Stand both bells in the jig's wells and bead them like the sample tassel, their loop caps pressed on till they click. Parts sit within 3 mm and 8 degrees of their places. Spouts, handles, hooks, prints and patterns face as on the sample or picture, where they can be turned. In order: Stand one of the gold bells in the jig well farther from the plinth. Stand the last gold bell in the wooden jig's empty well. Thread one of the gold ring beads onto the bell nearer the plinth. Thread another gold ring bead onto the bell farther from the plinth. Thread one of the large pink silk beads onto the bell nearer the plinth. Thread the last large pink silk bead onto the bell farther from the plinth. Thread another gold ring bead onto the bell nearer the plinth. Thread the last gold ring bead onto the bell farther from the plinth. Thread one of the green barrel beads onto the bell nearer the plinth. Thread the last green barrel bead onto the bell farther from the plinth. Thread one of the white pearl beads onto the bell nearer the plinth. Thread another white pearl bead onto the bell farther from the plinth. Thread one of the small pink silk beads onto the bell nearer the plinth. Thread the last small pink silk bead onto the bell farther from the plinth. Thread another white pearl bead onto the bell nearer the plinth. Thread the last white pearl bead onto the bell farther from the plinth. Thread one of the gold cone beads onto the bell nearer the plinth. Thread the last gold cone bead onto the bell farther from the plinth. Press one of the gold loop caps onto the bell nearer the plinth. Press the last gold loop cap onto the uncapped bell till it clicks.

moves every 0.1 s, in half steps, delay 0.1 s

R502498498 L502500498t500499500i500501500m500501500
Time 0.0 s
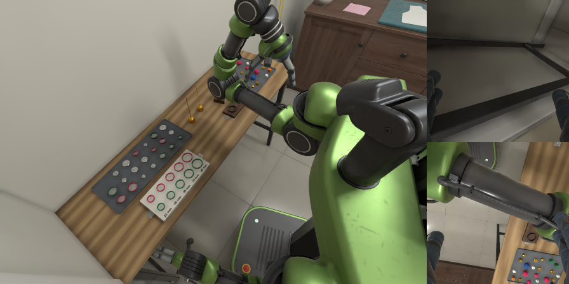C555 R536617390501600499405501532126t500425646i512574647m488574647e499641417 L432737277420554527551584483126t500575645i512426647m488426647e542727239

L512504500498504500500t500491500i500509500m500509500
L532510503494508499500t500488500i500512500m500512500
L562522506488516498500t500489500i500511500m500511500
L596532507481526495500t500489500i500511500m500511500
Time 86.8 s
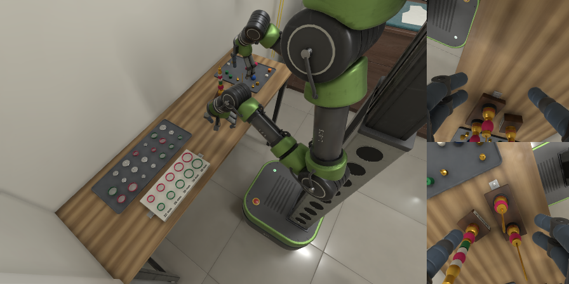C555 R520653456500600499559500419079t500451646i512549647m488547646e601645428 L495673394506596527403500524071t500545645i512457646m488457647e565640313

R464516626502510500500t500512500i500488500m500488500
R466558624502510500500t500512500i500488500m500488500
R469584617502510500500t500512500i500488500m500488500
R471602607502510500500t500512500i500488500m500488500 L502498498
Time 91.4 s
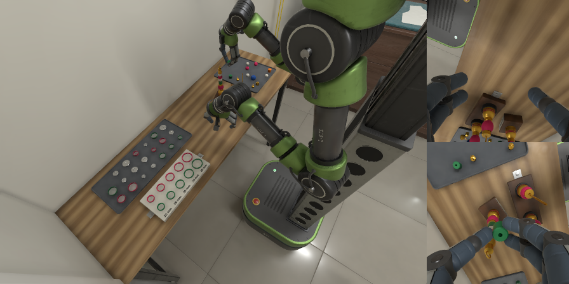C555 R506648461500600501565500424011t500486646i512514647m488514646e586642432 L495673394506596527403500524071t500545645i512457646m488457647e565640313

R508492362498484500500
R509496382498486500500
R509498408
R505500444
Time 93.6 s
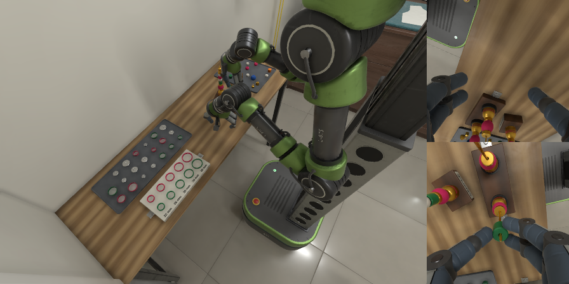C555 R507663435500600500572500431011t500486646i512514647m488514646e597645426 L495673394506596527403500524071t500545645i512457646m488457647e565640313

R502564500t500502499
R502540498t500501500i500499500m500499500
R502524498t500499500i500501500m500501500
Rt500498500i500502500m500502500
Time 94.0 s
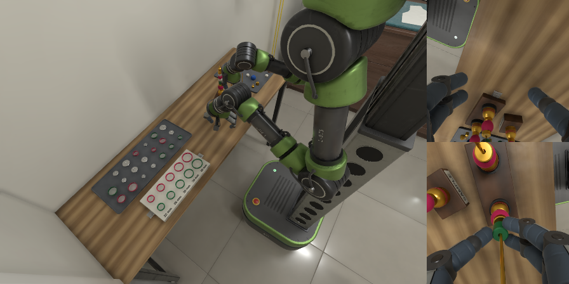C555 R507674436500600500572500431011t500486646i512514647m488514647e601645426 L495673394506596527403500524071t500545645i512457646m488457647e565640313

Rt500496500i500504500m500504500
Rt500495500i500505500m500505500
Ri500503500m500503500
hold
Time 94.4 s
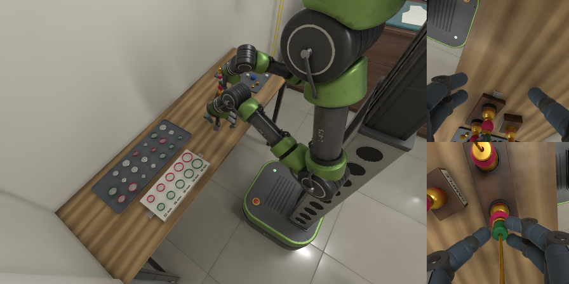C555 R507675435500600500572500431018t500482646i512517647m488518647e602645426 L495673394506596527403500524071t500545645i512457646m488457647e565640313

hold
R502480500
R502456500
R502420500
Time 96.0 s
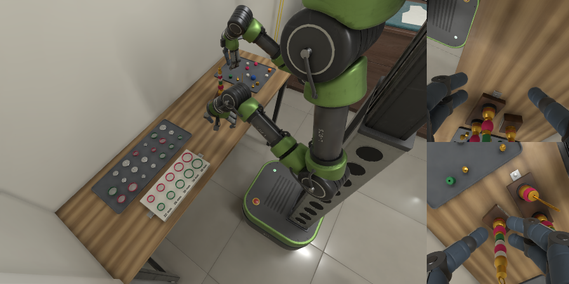C555 R509657469500600499545499411022t500480646i512519647m488519647e588643432 L495673394506596527403500524071t500545645i512457646m488457647e565640313

R507594606502536500500
R505594606502536500500
R506594604502536500500
R505598596502534500500
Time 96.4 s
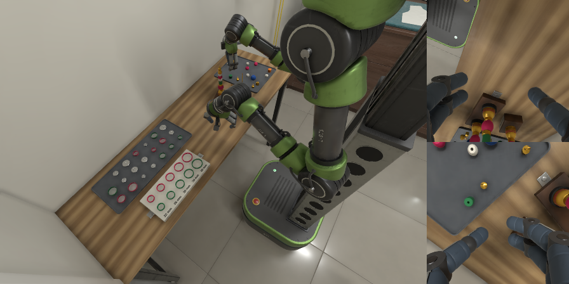C555 R509671486500600499527499404022t500480646i512519647m488519647e588643435 L495673394506596527403500524071t500545645i512457646m488457647e565640313

R505600584502530500500
R503592559502520502500
R503576535
R503548517
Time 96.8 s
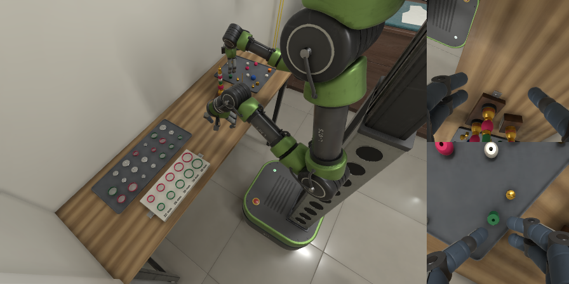C555 R510687498500600499512499401022t500480646i512519647m488519647e586642439 L495673394506596527403500524071t500545645i512457646m488457647e565640313

R503524505
hold
R502502498500500500500
R500500498
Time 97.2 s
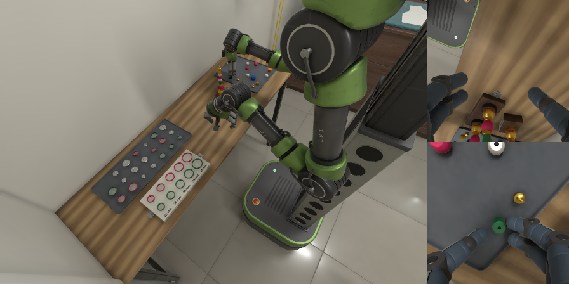C555 R510691499500600500511500401022t500480646i512519647m488519647e586642439 L495673394506596527403500524071t500545645i512457646m488457647e565640313

hold
R500500500
R500508500
R498518500
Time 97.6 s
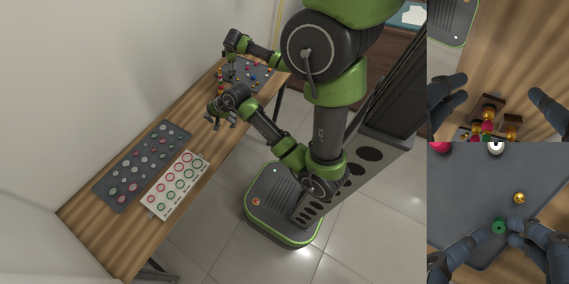C555 R510691499500600500511500401022t500480646i512519647m488519647e586642439 L495673394506596527403500524071t500545645i512457646m488457647e565640313

R498526500
R498528500t500505500i500495500m500496500
R500522500t500506500m500495500
Rt500506500i500495500m500495500
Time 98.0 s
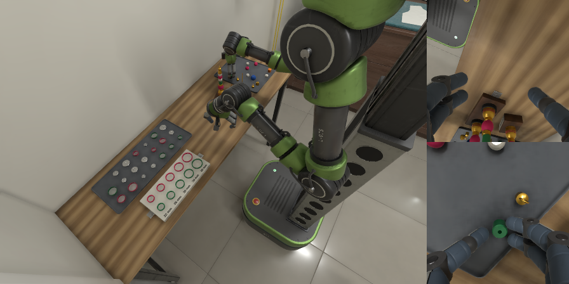C555 R509695500500600499511500401018t500482646i512517647m488518647e586642439 L495673394506596527403500524071t500545645i512457646m488457647e565640313

R502506500t500506500i500494500m500495500
R502502498t500501500m500498500
Rt500504498i500498499m500498499
hold
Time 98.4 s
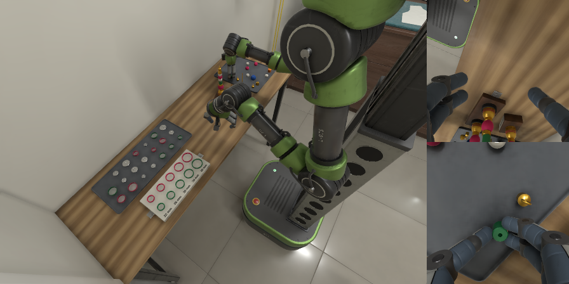C555 R509696500500600500511500401011t500485647i512513647m488514647e586642439 L495673394506596527403500524071t500545645i512457646m488457647e565640313

hold
Rt500503499
R500496498
R503478494
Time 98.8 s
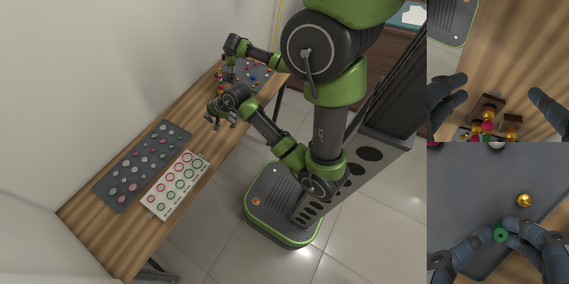C555 R509697500500600500511500401011t500486645i512514647m488515647e586642439 L495673394506596527403500524071t500545645i512457646m488457647e565640313

R504454486
R510424465500490500500
R516404440500480500500
R524394415500472498500
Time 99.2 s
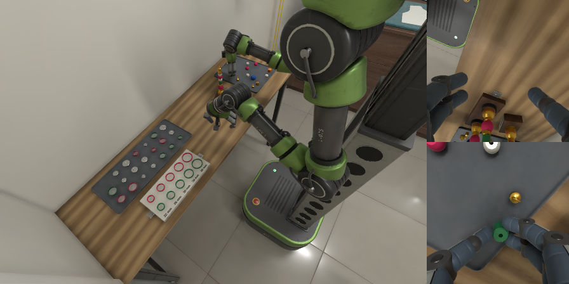C555 R510690497500600500513500401011t500486646i512514647m488515647e587642438 L495673394506596527403500524071t500545645i512457646m488457647e565640313

R528392399500466498500
R530392389500464498500
R530394387500462500500
R530394387500462500500
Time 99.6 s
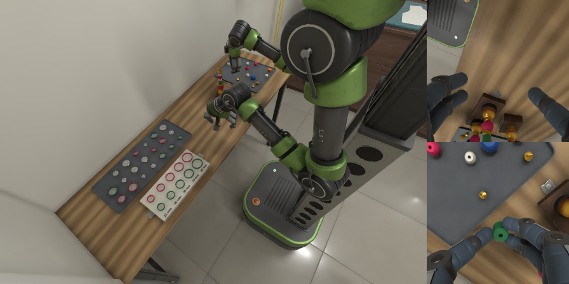C555 R514673482500600500530500405011t500486646i512514647m488515647e593644433 L495673394506596527403500524071t500545645i512457646m488457647e565640313

R530396387498462500500
R530396387498464500500
R530398389498466500500
R525412405498470500500
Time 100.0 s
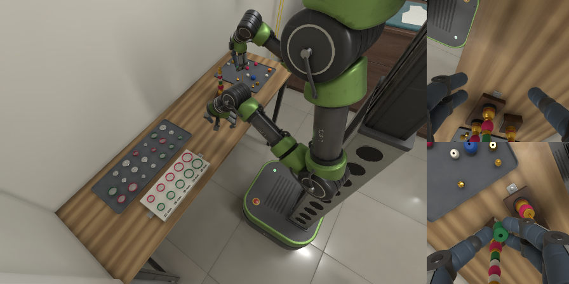C555 R518657465500600501548501412011t500486646i512514647m488515647e598645429 L495673394506596527403500524071t500545645i512457646m488457647e565640313

R522432427498476498500
R514458454498484498500
hold
R504490490
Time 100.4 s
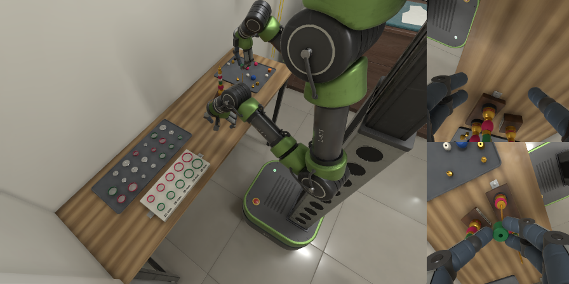C555 R521647454500600500558500419011t500486646i512514647m488515647e597645428 L495673394506596527403500524071t500545645i512457646m488457647e565640313

hold
hold
hold
R502516498
R502530500
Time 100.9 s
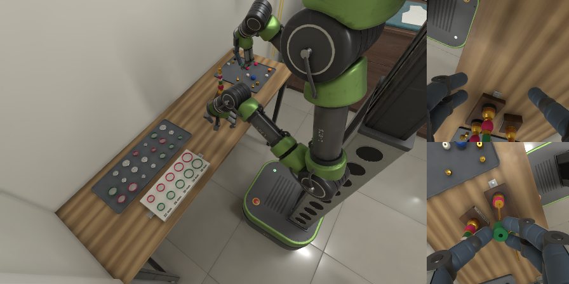C555 R521646454501600500559499419011t500486646i512514647m488515647e597644428 L495673394506596527403500524071t500545645i512457646m488457647e565640313

R504540501500500502500
R504540501
R504538499
R502540498
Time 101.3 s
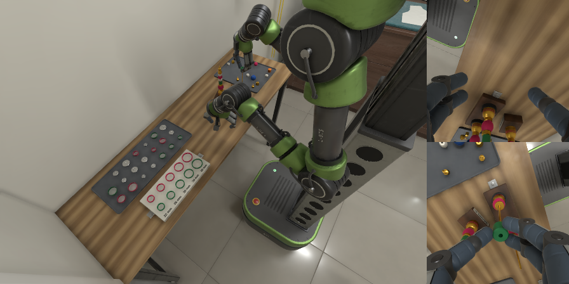C555 R521651454500600500559500419011t500486646i512514647m488515647e600645428 L495673394506596527403500524071t500545645i512457646m488457647e565640313

R502556498
R500572500
R502586500
R502592500
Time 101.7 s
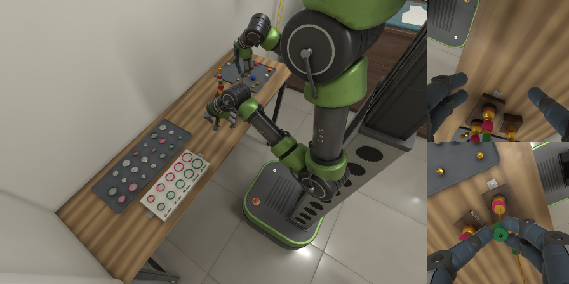C555 R521659454500600500559500419011t500486646i512514647m488515647e605645427 L495673394506596527403500524071t500545645i512457646m488457647e565640313

R502580498
R502564498t500502499
R502542498t500501500i500499500m500499500
Rt500499500i500501500m500501500
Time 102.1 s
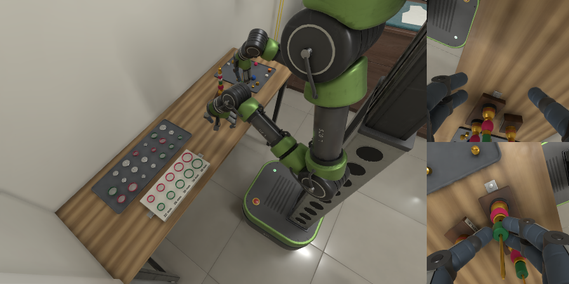C555 R521672454500600500559500419011t500486646i512514647m488515647e611645426 L495673394506596527403500524071t500545645i512457646m488457647e565640313

Rt500498500i500502500m500502500
Rt500496500i500504500m500504500
Rt500496500i500505500m500505500
Rt500496500m500503500
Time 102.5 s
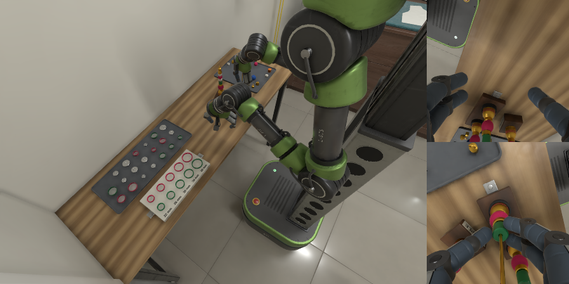C555 R521675454500600500559500419015t500484646i512516647m488517647e612645426 L495673394506596527403500524071t500545645i512457646m488457647e565640313

Ri500502500m500501500
hold
R502496498
R502478498
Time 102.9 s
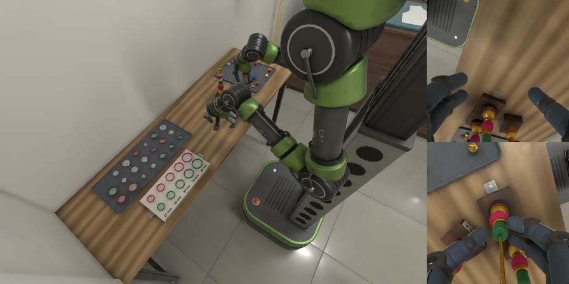C555 R521675454500600500559500419022t500480646i512519647m488520647e612645426 L495673394506596527403500524071t500545645i512457646m488457647e565640313

R502454498
R500418500
R502388502
R504370515500504500500
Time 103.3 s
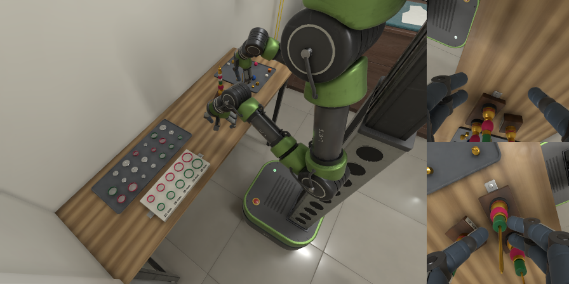C555 R521668454500600500559500419022t500480646i512519647m488520647e610645426 L495673394506596527403500524071t500545645i512457646m488457647e565640313

R509370534500510500500
R518406568500518498500
R525450599500524498500
R528500618500534498500
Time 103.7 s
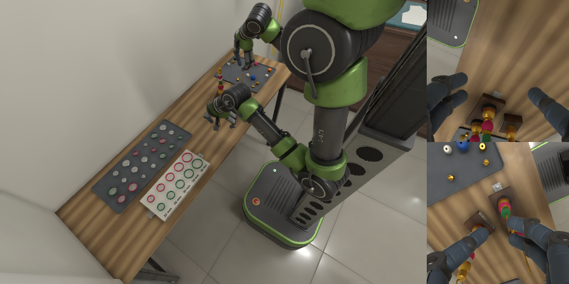C555 R522650460500600500555500416022t500480646i512519647m488520647e600645428 L495673394506596527403500524071t500545645i512457646m488457647e565640313

R528536626500540500500
R529562624502542500500
R529576622502542500500
R527584620502540500500
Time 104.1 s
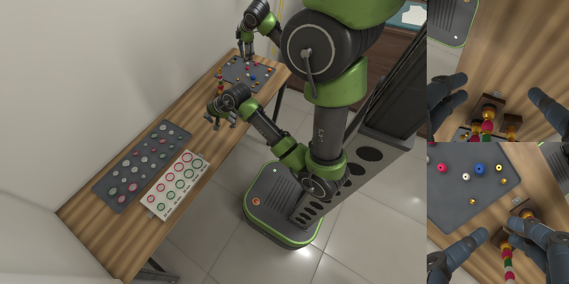C555 R526655479500600499537499407022t500480646i512519647m488520647e598644431 L495673394506596527403500524071t500545645i512457646m488457647e565640313

R527588620502538500500
R527590620502538500500
R527590620502536500500
R528590618502538500500
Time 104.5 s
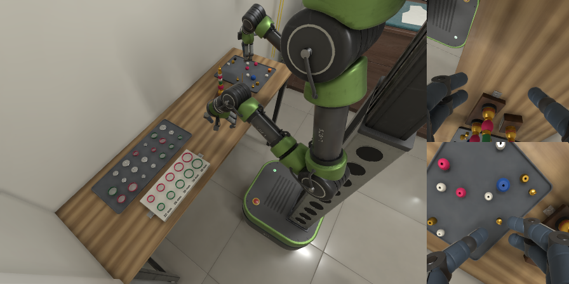C555 R530668497500600499517499401022t500480646i512519647m488520647e598644433 L495673394506596527403500524071t500545645i512457646m488457647e565640313

R528590618502536500500
R526588618502536500500
R524586613502536500500
R521572597502530500500
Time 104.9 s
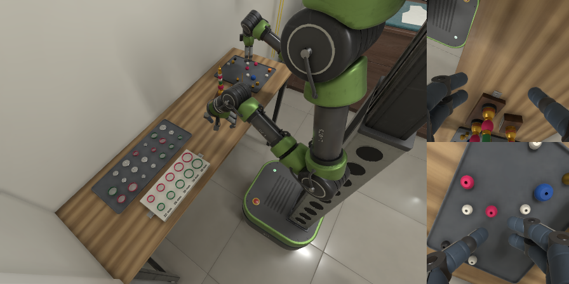C555 R534682515500600499498499400022t500480646i512519647m488520647e595643439 L495673394506596527403500524071t500545645i512457646m488457647e565640313

R517556574502524500500
R511536544
hold
hold
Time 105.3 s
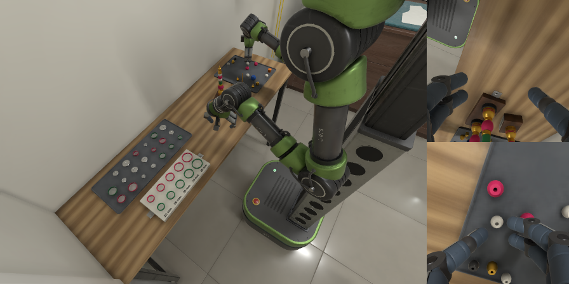C555 R536690527500600499485499401022t500480646i512519647m488520647e591642445 L495673395506596527403500524071t500545645i512457646m488457647e565640313

R502500500502502500500
hold
hold
R500512498
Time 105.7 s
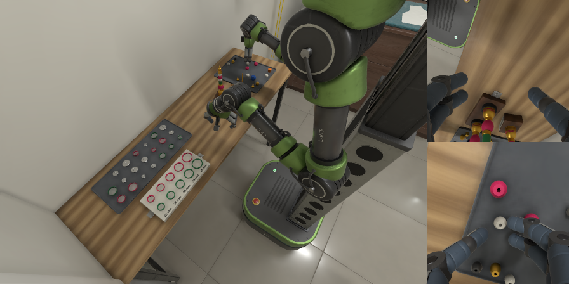C555 R537691527500600500484500401022t500480646i512519647m488520647e591642446 L495673394506596527403500524071t500545645i512457646m488457647e565640313

R500526498
R500536498
R500536498t500505500i500495500m500495500
R500526498i500494500
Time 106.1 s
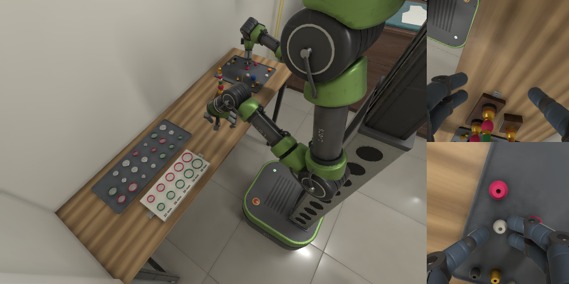C555 R536695527500600500484500401022t500480646i512519647m488519647e591642445 L495673394506596527403500524071t500545645i512457646m488457647e565640313

R500516498t500506500m500494500
Rt500506500i500494500m500494500
Ri500495500m500494500
Rt500502499i500498499m500499499
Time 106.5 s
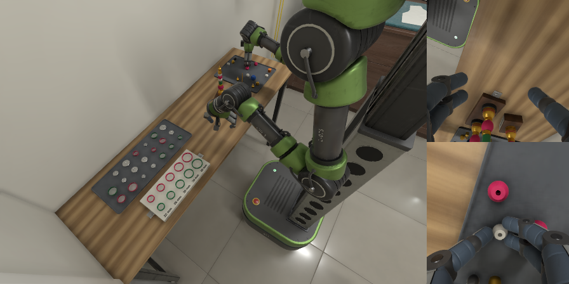C555 R536697527500600500484500401010t500486646i512513647m488514647e591642445 L495673394506596527403500524071t500545645i512457646m488457647e565640313

hold
hold
hold
R501478494
R498458486500498500500
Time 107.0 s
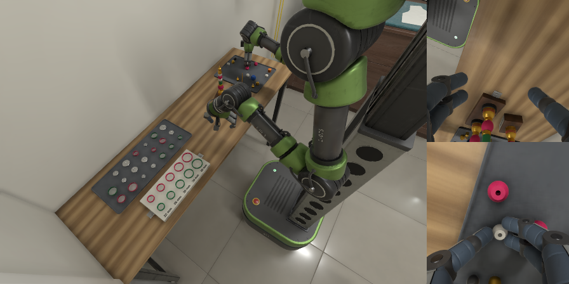C555 R536698527500600500484500401010t500486646i512513647m488514646e591642445 L495673394506596527403500524071t500545645i512457646m488457647e565640313

R490432462500488500500
R480418434500478500500
R472414406500470500500
R467414389500466500500
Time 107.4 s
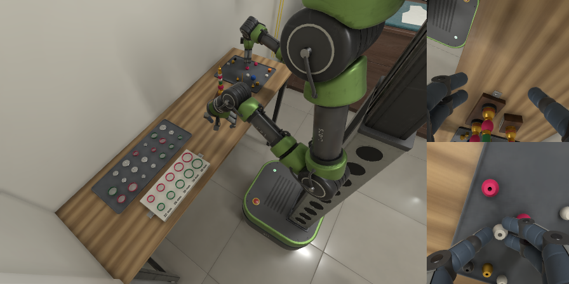C555 R535690523500600500489500401010t500486646i512513647m488514646e592642443 L495673394506596527403500524071t500545645i512457646m488457647e565640313

R466418381500462500500
R465420379500462500500
R465422377498460500500
R463420377498462500500
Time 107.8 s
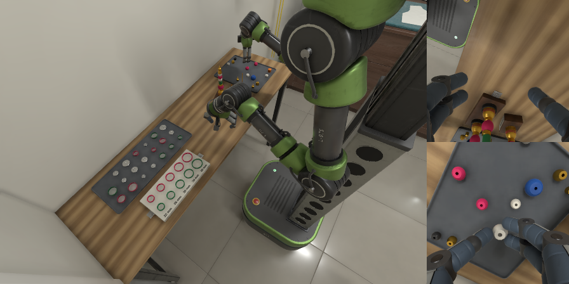C555 R530677506500600501507501400010t500486646i512513647m488514646e596644436 L495673394506596527403500524071t500545645i512457646m488457647e565640313

R463420375498462500500
R463420375498462500500
R463424375498460500500
R464426373498460500500
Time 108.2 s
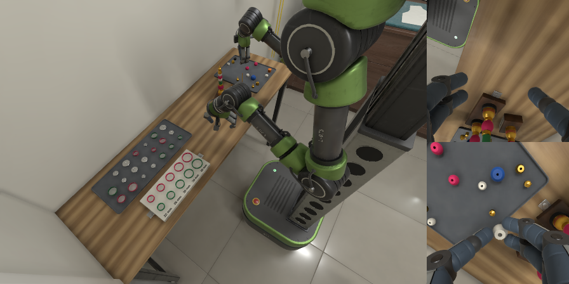C555 R524665487500600501527501404010t500486646i512513647m488514646e597644432 L495673394506596527403500524071t500545645i512457646m488457647e565640313

R462432370498458500500
R462438368498458500500
R461450364498460500500
R459462362500462500500
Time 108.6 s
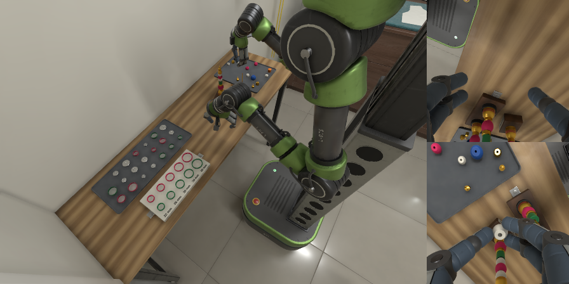C555 R518654468500600501548501412010t500486646i512513647m488514646e595644430 L495673394506596527403500524071t500545645i512457646m488457647e565640313

R458476360500462500500
R459486362498464500500
R468494381498470500500
R476498409498476500500
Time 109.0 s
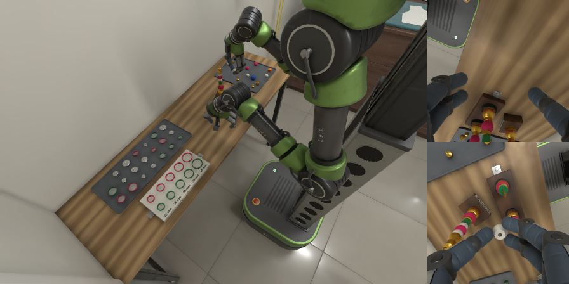C555 R511649447500600501564501424010t500486646i512513647m488514646e592644428 L495673394506596527403500524071t500545645i512457646m488457647e565640313

R485498443
hold
hold
R503500496
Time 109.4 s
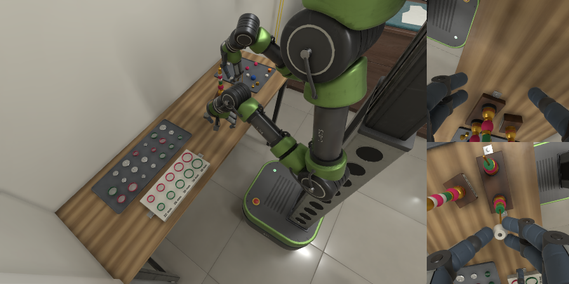C555 R507649436501600501572500430010t500486646i512513647m488514646e590643426 L495673394506596527403500524071t500545645i512457646m488457647e565640313

hold
hold
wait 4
R504514503
R504526503
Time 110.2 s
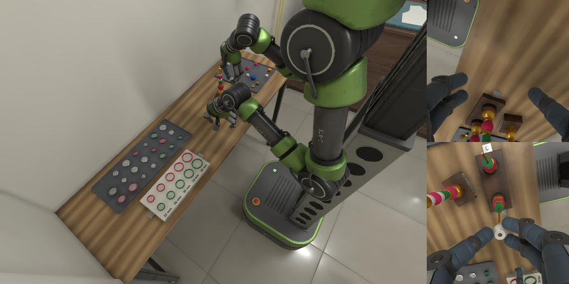C555 R507649435501600500572500431010t500486646i512513647m488514646e590643426 L495673394506596527403500524071t500545645i512457646m488457647e565640313

R504534503
R502534500500500502500
R502538500
R502550498
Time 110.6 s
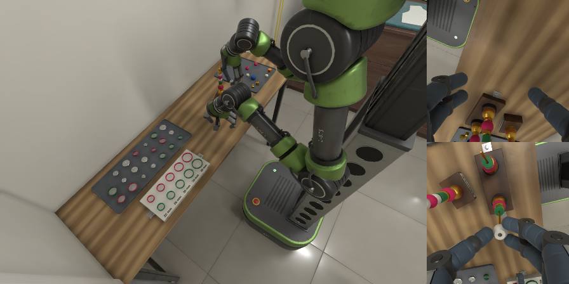C555 R508654436501600500572500431010t500486646i512513647m488514646e592644426 L495673394506596527403500524071t500545645i512457646m488457647e565640313

R502568498
R502580498
R504576501
R502562500
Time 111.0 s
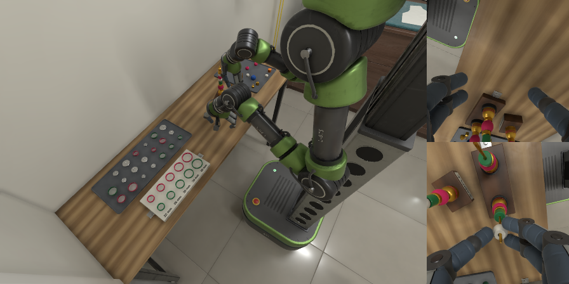C555 R508663436500600500572500431010t500486646i512513647m488514646e597645426 L495673394506596527403500524071t500545645i512457646m488457647e565640313

R502540500t500501500i500499500m500499500
R502524498t500499500i500501500m500501500
R502510498t500498500i500502500m500503500
Rt500496500i500504500m500504500
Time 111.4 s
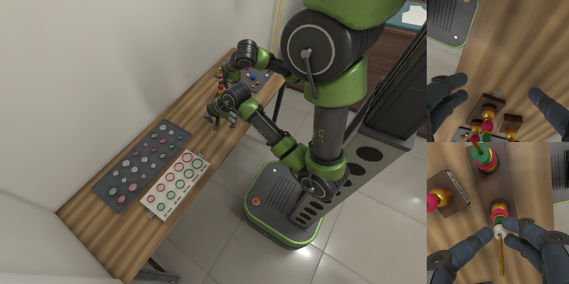C555 R508671436500600500572500431011t500486646i512514647m488514647e601645426 L495673394506596527403500524071t500545645i512457646m488457647e565640313

Rt500495500i500505500m500505500
Rm500502500
Rm500501500
hold
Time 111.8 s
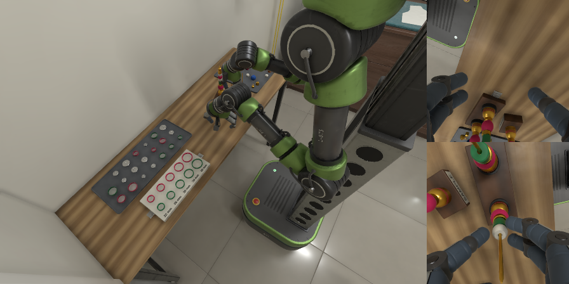C555 R508671436500600500572500431020t500481646i512518647m488519647e601645426 L495673394506596527403500524071t500545645i512457646m488457647e565640313

R502496500
R502476500
R502452500
R502414500
R501384504
